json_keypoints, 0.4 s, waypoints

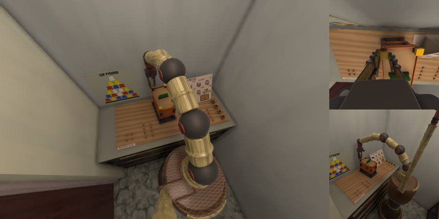R 781 90 306, -1 1 -100, 8 -100 -1, 25. Base. Camera 51 174 1053, 51 -14 -85, -26 -96 0
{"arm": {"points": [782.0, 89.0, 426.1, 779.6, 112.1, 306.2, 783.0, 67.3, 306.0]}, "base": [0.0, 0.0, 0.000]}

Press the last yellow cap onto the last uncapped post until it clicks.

{"arm": {"points": [780.7, 89.7, 419.3, 779.7, 100.3, 299.4, 781.2, 80.4, 299.3]}, "base": [0.0, 0.2, 0.001]}
